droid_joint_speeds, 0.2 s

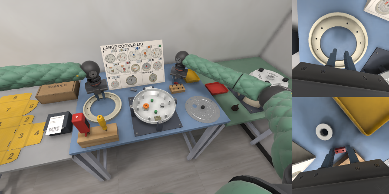R joints 55 47 -64 86 67 -87 64, 843 -368 15, 0 0 -100, -50 -87 0, 39. L joints 84 44 -103 109 -100 75 -106, 715 162 83, 0 0 -100, 12 -99 0, 24. Torso joints 781. Base. Head -10 48. Camera 143 -15 688, 66 -11 -75, -17 -99 0

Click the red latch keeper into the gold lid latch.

[0.00, 0.00, 0.00, 0.00, 0.00, 0.00, 0.00, 0.92, 0.00, 0.00, 0.00, 0.00, 0.00, 0.00, 0.00, 0.78, 0.000, 0.000, 0.000, 0.00, 0.00, 0.00]
